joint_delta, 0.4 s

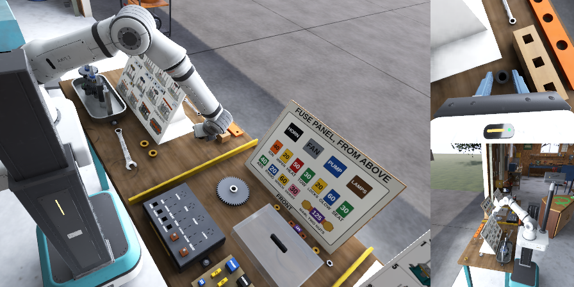R joints 120 57 85 39 59 41, -120 -551 20, 57 -9 -82, -15 -99 0, 41. Torso joints 578. Base. Camera -777 -122 774, 56 -43 -71, -49 -86 13

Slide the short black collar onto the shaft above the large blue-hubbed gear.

R500499501499498503460 B500500500
